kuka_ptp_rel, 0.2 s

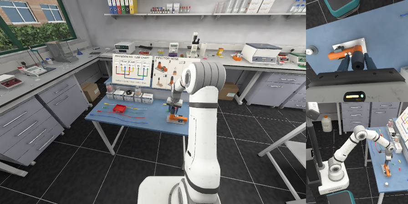R joints 1 31 101 0 47 19, 599 -13 952, 0 0 -100, 34 94 0, 45. Torso joints 505. Base. Head 0 40. Camera 9 150 1546, 77 0 -64, 0 -100 0

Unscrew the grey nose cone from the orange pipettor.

PTP_REL {A1 0.19, A2 0.05, A3 0.04, A4 0.52, A5 -0.14, A6 21.92}
